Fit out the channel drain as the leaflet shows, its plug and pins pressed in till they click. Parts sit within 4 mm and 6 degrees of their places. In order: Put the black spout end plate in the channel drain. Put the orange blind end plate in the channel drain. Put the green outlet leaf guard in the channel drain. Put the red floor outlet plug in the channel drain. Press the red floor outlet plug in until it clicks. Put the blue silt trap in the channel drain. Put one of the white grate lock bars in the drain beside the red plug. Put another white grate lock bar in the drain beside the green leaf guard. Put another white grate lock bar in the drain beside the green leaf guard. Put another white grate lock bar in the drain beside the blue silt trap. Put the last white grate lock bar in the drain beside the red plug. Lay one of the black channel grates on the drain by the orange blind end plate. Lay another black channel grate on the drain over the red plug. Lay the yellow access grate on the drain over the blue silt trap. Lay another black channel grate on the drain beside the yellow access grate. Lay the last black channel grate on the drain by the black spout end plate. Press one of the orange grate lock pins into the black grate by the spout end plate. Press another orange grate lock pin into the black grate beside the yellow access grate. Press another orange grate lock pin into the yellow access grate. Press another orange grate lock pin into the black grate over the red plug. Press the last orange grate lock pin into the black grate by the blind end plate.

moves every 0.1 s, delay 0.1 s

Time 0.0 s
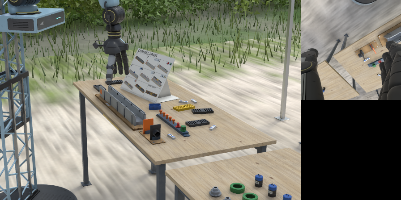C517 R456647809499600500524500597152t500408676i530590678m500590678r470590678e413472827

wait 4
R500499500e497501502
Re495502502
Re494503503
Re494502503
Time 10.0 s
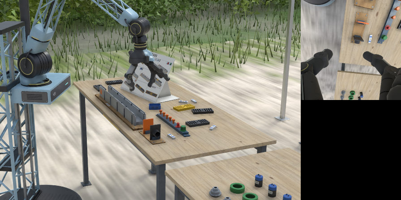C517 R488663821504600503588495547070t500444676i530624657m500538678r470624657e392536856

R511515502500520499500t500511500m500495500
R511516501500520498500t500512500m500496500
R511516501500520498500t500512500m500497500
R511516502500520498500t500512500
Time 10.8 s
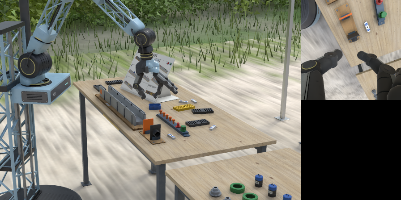C517 R497677822508600500599492489029t500469675i530624657m500522677r470624657e405541858

R507517501499520498500t500505499i500499501m500496499r500499501
R506517502499520499500t500518494i500496504m500475489r500496504
R505519502499520499500t500501500i500500499m500502500r500500499
R506519501500520499500t500498502i500502498r500502498
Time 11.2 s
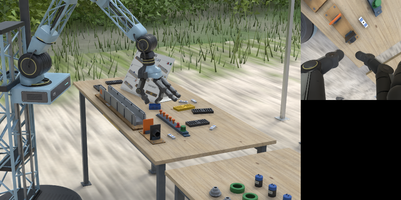C517 R500684823509600496592491461010t500477673i530622659m500511673r470622659e411544861

R505519501500520499500t500494503
R504519500499520499500
R503519501499520499500
R503519501499520499500
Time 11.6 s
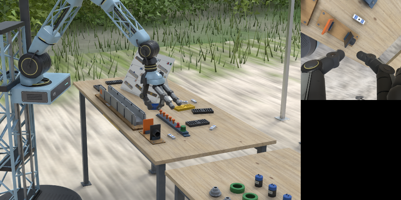C517 R502691823508599494579490439028t500473676i530625657m500525678r470625657e416547864

R502519501499520499500
R502519501499519499500
R502517501499518499500
R501516500499517499500
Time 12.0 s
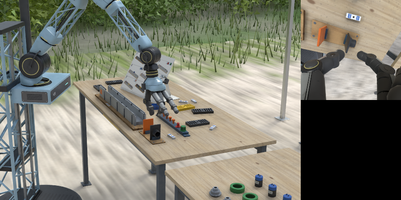C517 R503699823507599490559488420029t500473676i530625657m500525678r470625657e422551868

R501515500499515500500
R500512501499512500500
R500510500499507500500
R500509500
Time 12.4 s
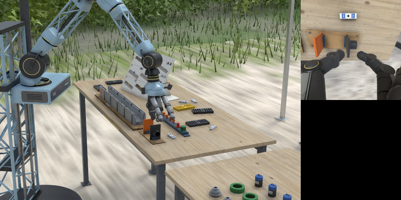C517 R503705823505599488540487409029t500473676i530625657m500525678r470625657e427555872

R499507499
hold
R500500500
hold
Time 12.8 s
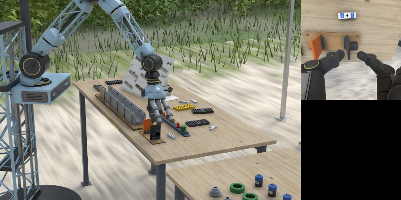C517 R503707823505599487538486409029t500473676i530625657m500525678r470625657e429556873

hold
R499506500t500503500m500498500
R498511500500501500500t500505500m500496500
R498514500
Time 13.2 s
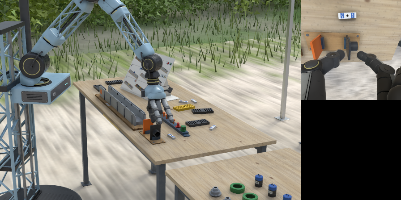C517 R503709823505599487538486409027t500474676i530625657m500524678r470625657e429556873

R499511501t500505500m500496500
R499508501t500505500m500496500
R500506500t500505500m500496500
R500504500t500505500m500496500
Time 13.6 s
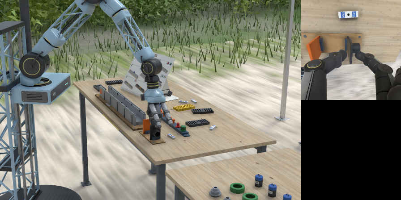C517 R502713823505599487537486408017t500480676i530625657m500520678r470625657e432559872

Rt500505500m500496500
Rt500505500m500496500
Rt500505500m500496500
Rt500505500m500496500
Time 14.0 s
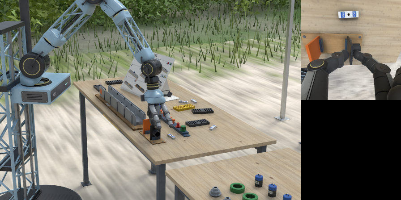C517 R502714824505599487537486408007t500485676i530625657m500515678r470625657e432559872

Rt500505500m500496500
Rt500502499m500497499
Rt500506497i500495505m500488495r500495505
Rt500511494i500493506m500481491r500493506
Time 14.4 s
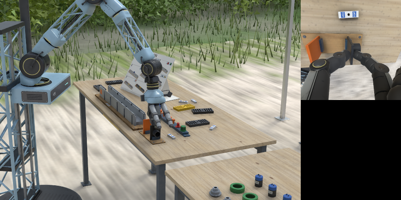C517 R502713824505599487537486408003t500487676i530625657m500514678r470625657e432559872

Rt500513494i500493506m500479490r500493506
Rt500514494i500492506r500492506
Rt500513494i500492506r500492506
Ri500492506r500492506
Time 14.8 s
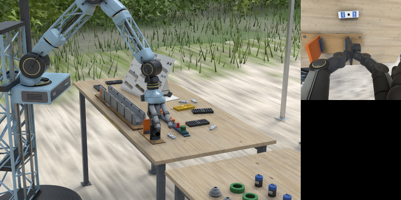C517 R502714824505599487538486408000t500489675i530615665m500512677r470615665e432559872

Ri500492505r500492505
Ri500492505r500492505
Ri500493505r500492505
R500498500t500515493i500493504m500476488r500493504
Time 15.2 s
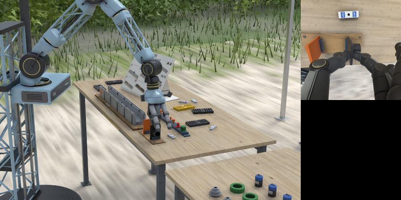C517 R502714824505599487538486408000t500489675i530606671m500512677r470605671e432559872

R500489500t500521489i500496502m500468482
R500478500i500501499m500467482
R499465503500500499500i500499500r500497501
R496458509t500521489i500497501r500497501
